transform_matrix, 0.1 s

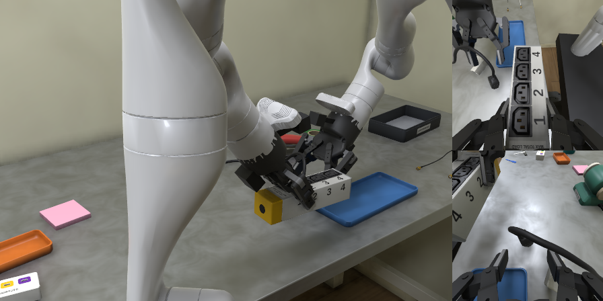R 452 -112 71, -11 70 -71, 99 16 0, 63. L 336 7 123, 4 -61 -79, -100 -7 1, 50. Camera -302 483 546, 81 -43 -40, -47 -88 0
right matrix: -0.114 0.988 -0.109 0.452 0.696 0.157 0.700 -0.112 0.709 0.004 -0.706 0.071; gripper: 0.063
left matrix: 0.064 -0.997 0.040 0.336 -0.787 -0.075 -0.612 0.007 0.613 0.008 -0.790 0.123; gripper: 0.050

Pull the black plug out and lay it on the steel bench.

right matrix: -0.082 0.994 -0.078 0.476 0.710 0.114 0.695 -0.140 0.700 0.002 -0.715 0.102
left matrix: 0.075 -0.995 0.061 0.350 -0.785 -0.097 -0.612 -0.037 0.616 -0.002 -0.788 0.123; gripper: 0.040
